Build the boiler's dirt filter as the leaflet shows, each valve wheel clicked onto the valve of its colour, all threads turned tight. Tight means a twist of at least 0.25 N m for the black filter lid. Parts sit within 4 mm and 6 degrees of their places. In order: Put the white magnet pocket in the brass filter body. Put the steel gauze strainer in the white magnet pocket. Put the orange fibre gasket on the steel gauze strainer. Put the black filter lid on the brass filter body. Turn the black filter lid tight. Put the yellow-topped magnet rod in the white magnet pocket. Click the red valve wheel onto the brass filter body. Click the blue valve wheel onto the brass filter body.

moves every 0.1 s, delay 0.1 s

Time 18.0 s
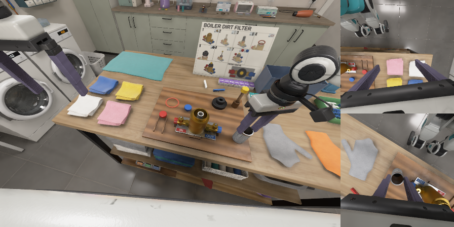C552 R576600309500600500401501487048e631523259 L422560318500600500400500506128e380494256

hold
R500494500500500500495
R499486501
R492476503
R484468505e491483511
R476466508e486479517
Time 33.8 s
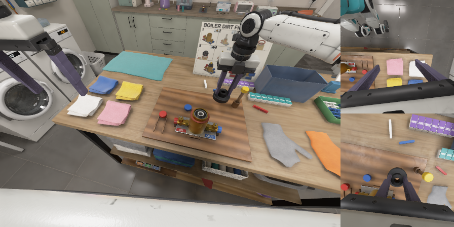C552 R562593354500600501599500483041e602525290 L422559318500600500400500506128e380494256

R477479477499483500500
R476482476499483500500e501489497
R476484475500483501500e501488497
R475487474500483501500
R474489474499483500500
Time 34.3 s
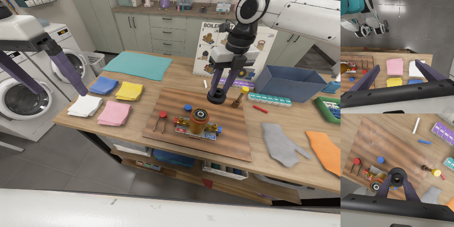C552 R550582341500600501599500517041e603519289 L422560318500600500400500506128e380494256

R474492474499483500500
R474495474499484500500
R476501476499485501500
R480506480499487501500
R488509488500490500500
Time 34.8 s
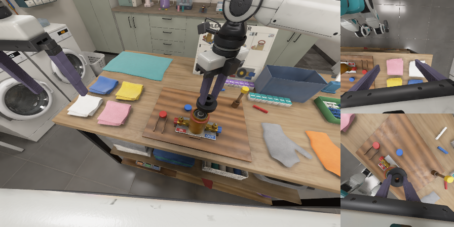C552 R535579327500600500588500547041e600518290 L422560318500600500400500506128e380494256

R495508495500494500500
R498505498
hold
hold
hold
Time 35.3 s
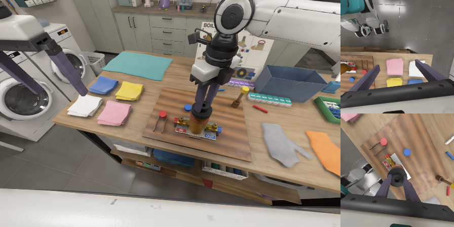C552 R532582323500600500583500555041e599519291 L422560318500600500400500506128e380494256

R501505500e501498499
R501509500
R500510500
R500509500
R500505500
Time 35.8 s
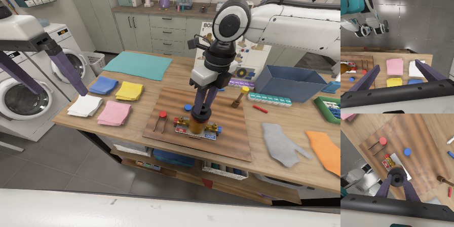C552 R532586324500600500583500555041e600520291 L422560318500600500400500506128e379494256

hold
R500503500
hold
R500503500500503500500
R500503500500521500500
R500503500500541500500
R500503500500549500500e500495499
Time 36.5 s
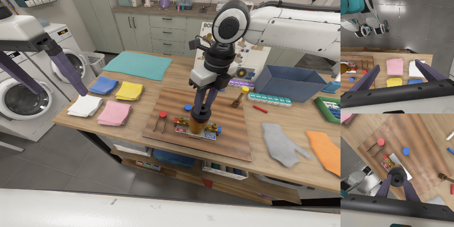C552 R532586324500600500590500543041e600520291 L422560318500600500400500506128e380494256

R500502500500550500500
R500502500500551500500
R500502500500551500500e499494499
R500502500500551500500
R499502500500551500500
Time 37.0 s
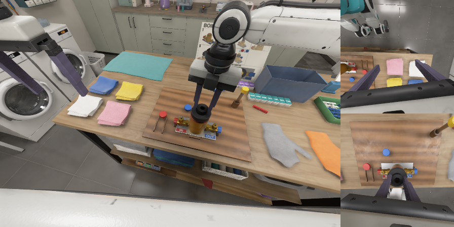C552 R532586324500600500587500452041e600517290 L422560318500600500400500506128e379494256

R499502500500550500500e498493499
R499502500500550500500
R499502500500551500500
R499502501500551500500e498493499
R499502501500551500500
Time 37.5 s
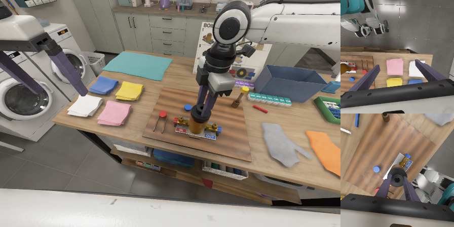C552 R532586324500600500510500400041e600514290 L422560318500600500400500506128e379494256

R499502501500551500500
R499501501500550500500e497492499
R499501501500550500500
R499501501500551500500
R499501501500551500500e495491499
